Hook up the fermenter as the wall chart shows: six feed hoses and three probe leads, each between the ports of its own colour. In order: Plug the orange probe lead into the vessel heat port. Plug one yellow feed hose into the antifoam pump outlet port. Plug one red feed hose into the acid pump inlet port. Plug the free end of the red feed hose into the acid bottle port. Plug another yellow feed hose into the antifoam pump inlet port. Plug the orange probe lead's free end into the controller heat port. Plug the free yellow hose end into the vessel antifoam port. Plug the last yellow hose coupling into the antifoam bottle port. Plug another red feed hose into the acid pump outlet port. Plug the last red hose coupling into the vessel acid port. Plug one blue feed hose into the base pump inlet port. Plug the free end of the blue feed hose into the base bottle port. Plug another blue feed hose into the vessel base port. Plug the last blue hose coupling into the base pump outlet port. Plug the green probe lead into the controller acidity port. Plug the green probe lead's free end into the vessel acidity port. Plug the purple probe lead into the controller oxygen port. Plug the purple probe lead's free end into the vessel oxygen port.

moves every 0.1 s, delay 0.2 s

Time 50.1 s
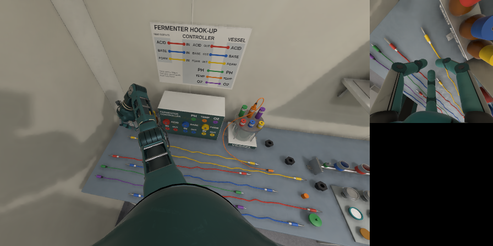C552 R427658368495600499596505527021t500481652i517510653m484509653e471604312

R500520500e500520500
R500520500e500521500
R500520500e500521500
R500520500e500521500
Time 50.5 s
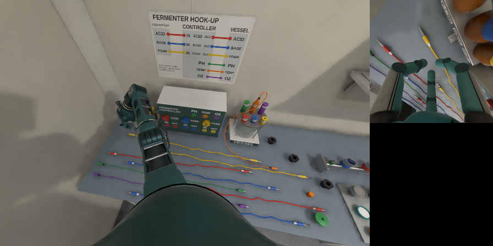C552 R427658368495600499596505527021t500481652i517510653m484509653e471604312

R500519500e500521500
R500516500e500521500
R500510500e500515500
R500504500
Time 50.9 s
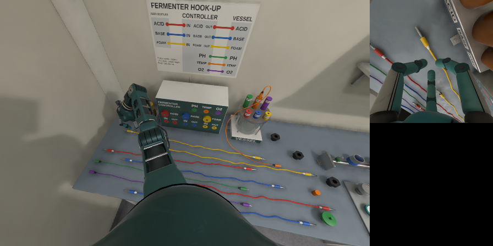C552 R427657367495600499596505527021t500481652i517510653m484509653e471604312

hold
hold
hold
R500510499500499500500
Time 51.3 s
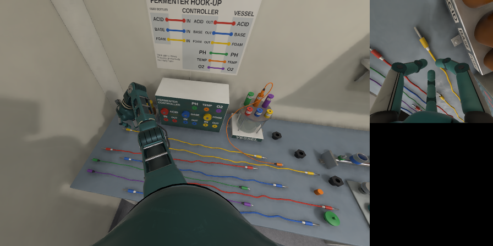C552 R427656368495600499596505527021t500481652i517510653m484509653e471605312

R500519499500497500500
R500522499500497500500
R499521500500498500500
R499518500
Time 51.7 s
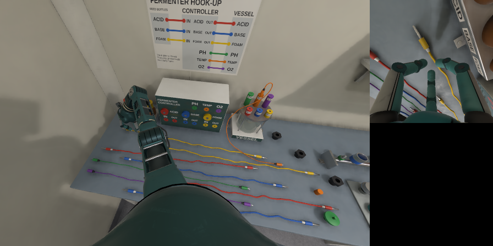C552 R427661367495600498595505530021t500481652i517510653m484509653e471605312

R500513500
R500509500
R500507500
R500507499m499501500
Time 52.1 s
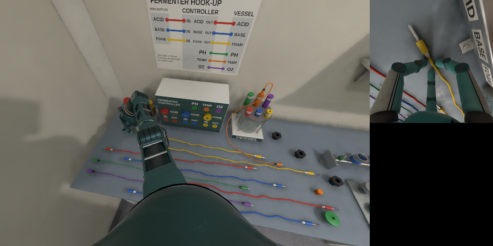C552 R426668367495600498595505531021t500481652i517510653m484509653e471603313

Rt500502500i498499500m502499500
Rt500505500i496498500m504498500
hold
Rt500505500i497498501m503498501
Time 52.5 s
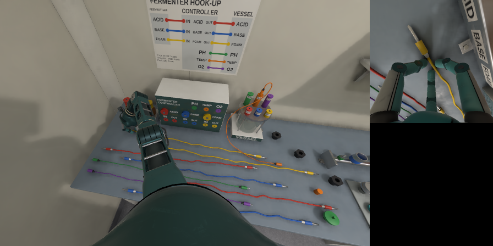C552 R426669368495600499595505531020t500481652i516509652m485509652e470603314

Rt500505500i497498501m503498501
Rt500505500i497498501m503498501
Rt500505500i496498500m504498500
Rt500506500i495497500m505497500
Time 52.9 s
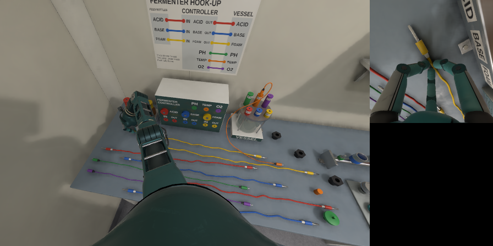C552 R426668368495600499595505531010t500487653i512507652m489506652e470603314

Rt500507499i494497499
Rt500506499i498499499m506497499
Rt500502499m507496499
Rt500502498
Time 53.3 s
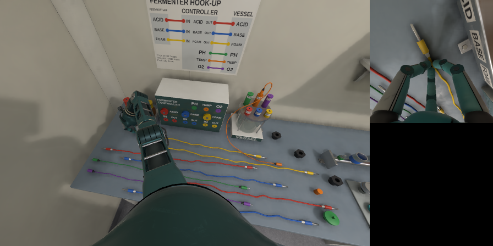C552 R426668368495600499595505531005t500491654i511506654m491505654e470603314

Rt500504498m503498499
Rt500512494i487493493m511493492
Rt500519489i478487485m520488484
Rt500523485i471483478m527485477
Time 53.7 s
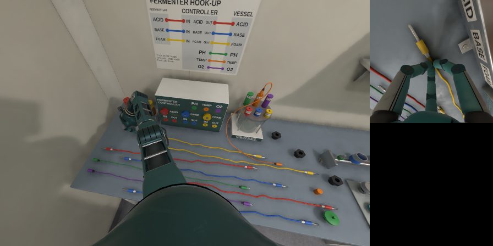C552 R426668368495600499595505531003t500492653i512507653m494504654e470603314

R500506498i472484480
R500500498
R500491498
R499476499m527485478
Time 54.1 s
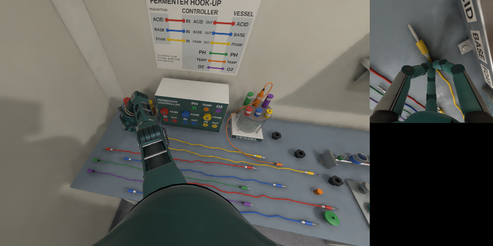C552 R426668368495600499595505531000t500495652i510506652m494503652e470603314

R500466499
R501476499
hold
hold
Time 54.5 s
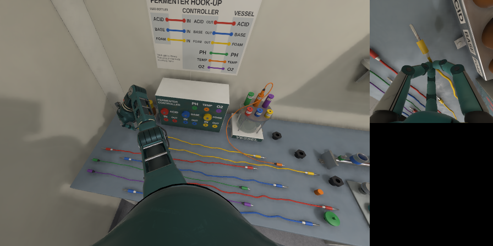C552 R426658367495600499595505531000t500495652i510506652m494503652e471605312

hold
hold
hold
R502486504501501501500
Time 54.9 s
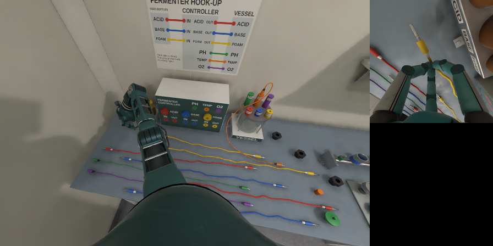C552 R426658367495600498595505531000t500495652i510506652m494503652e471604312

R505472508501502502500
R509461511502504503500
R513454511503505504500
R516452509504506504500
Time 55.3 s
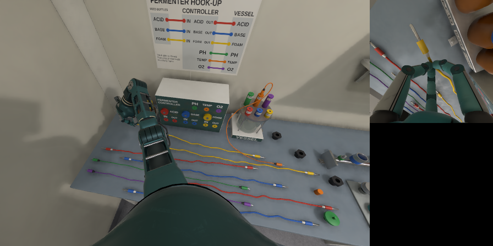C552 R427652369493600499595506530000t500495652i510506652m494503652e472603313

R519451506505506503500
R522453503506507502500
R525455501506508501500
R529462498508510500500
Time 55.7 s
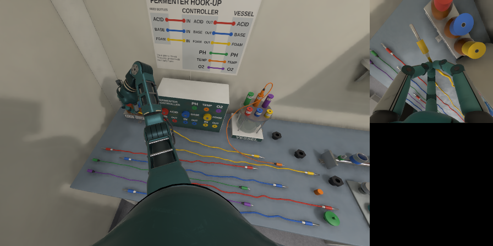C552 R435628373488599508597510521000t500495652i510506652m494503653e476602316

R530468496510511499500
R528478495511512497500
R526486495512513496500
R523495497512513495500
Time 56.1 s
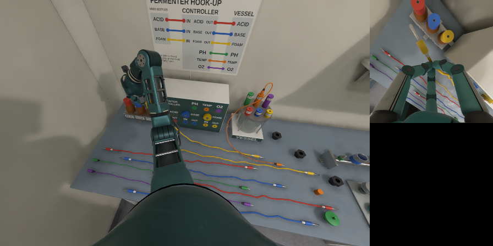C552 R447612373490597524599509507000t500495652i510506652m494503653e481605316

R521501499512512494500
R520503499512512493500
R519503499512511491500
R520502498512510489500
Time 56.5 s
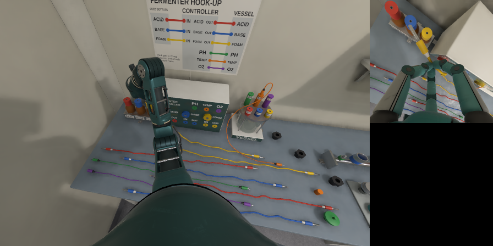C552 R458610372503591542599502488000t500495652i510506652m494503653e483612311

R521500497512509488500
R522497495511509488500
R524495493510509487500
R527494489509509486500
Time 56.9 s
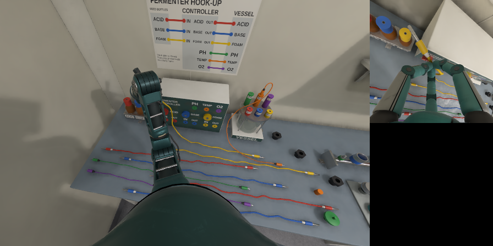C552 R467610372522581554596491475000t500495652i510506652m494503652e481619305

R529493485509510486500
R532494480509511487500
R535496475508511487500
R538501472506511488500
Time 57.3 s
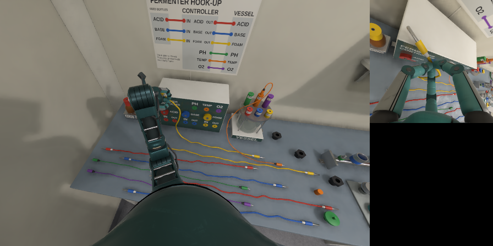C552 R481607366547564561587477457000t500495652i510506653m494503652e479625298

R540506470505511489500
R540512471504510490500
R540517472504510491500
R540522474503510492500
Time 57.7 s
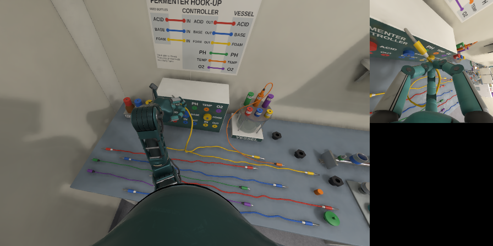C552 R498607353566548557574468442000t500495652i510506653m494503652e482633288

R539526477502509492500
R537530480502509491500
R535534483502508491500
R533538487501507492500
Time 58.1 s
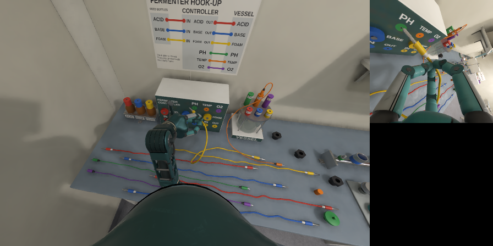C552 R514616343577539550563463432000t500495652i510506653m494503652e491643270

R530541491501507492500
R527545495500507493500
R524547500500506493500
R522547506500505494500
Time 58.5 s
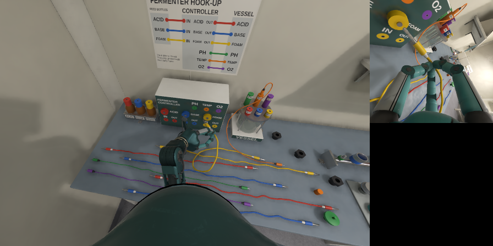C552 R531634337588526540547456424000t500495652i510506653m494503652e498648248

R519546511500504495500
R515539514500503496500
R511529513501502497500
R506516508501501498500
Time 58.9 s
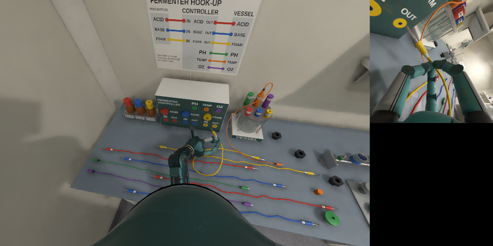C552 R540654339593518532537452420000t500495652i510506653m494503652e499648242

R502505503
hold
hold
hold
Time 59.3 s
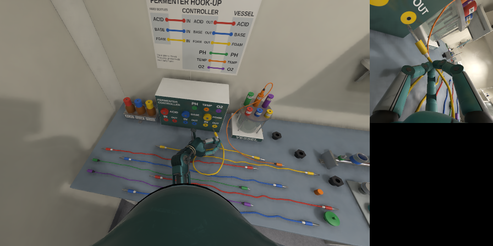C552 R543660342594515531534452419000t500495652i510506653m494503652e499648244

R499496504
R498492508
R498494506
hold
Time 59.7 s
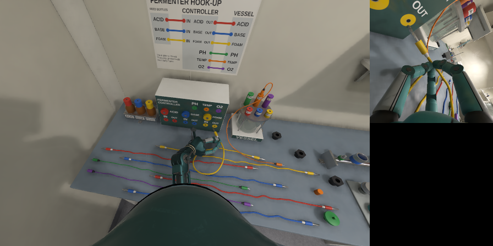C552 R543659343594515531534452419000t500495652i510506653m494503652e499648245

R502501501
R504502502
R504502503
R504502503
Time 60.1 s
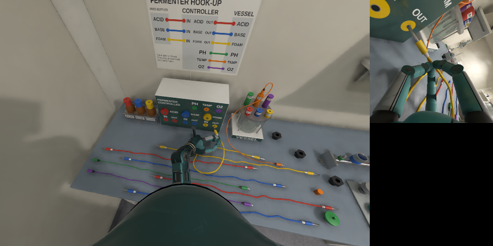C552 R543658345594515531535452419000t500495652i510506653m494503652e499648247

R505502503
R505502503
R505502503
R504502504
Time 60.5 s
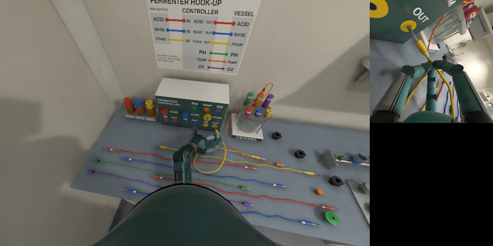C552 R545659346594515531534452419000t500495652i510506653m494503652e499648248

R500500504
R496498503
R491498502
R488498501
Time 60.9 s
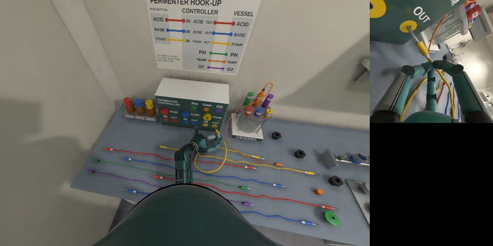C552 R546659347594515531534452419000t500495652i510506653m494503652e499648249

R487498502
R488499504
R489499506
R490498507
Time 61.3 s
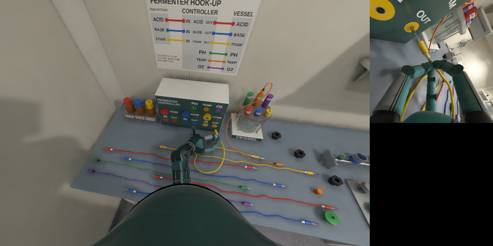C552 R542659347594515531534452419000t500495652i510506653m494503652e499648249

R492498507
hold
hold
hold
